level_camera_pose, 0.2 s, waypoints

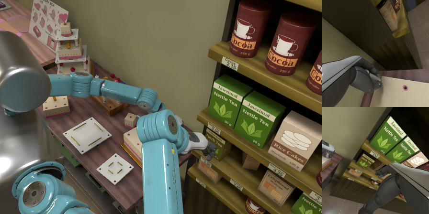R 95 611 440, 0 100 0, 90 0 44, 96, tips 15 -12 123, 21 106 124, 4 106 125. L 83 906 788, 4 100 1, -100 4 6, 3, tips 15 -37 124, 25 -56 125, 6 -53 124. Base. Camera 1007, 2 68 73, 100 -3 0
R524653360500600500590500544096t500500500i500500500m500500500 L521726447504600501400504506003t500500500i500500500m500500500 B500500500

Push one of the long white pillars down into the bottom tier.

L521727447504600501400504506000t501488496i498506498m500506498
